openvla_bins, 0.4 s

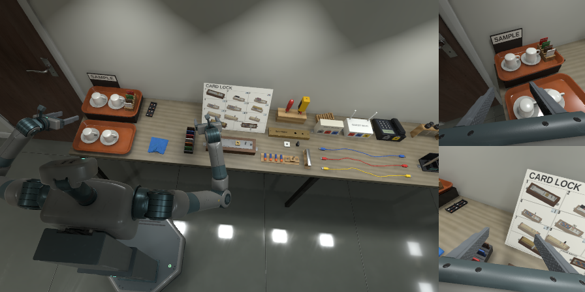R -80 -155 1520, -19 -40 90, 98 -14 14, 113. L -837 -167 1419, 16 -31 94, 96 25 -8, 88. Base. Camera 1427, 6 -49 -87

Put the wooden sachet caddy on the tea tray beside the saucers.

128 128 128 128 128 128 225 128 128 128 128 128 128 175 138 47 128
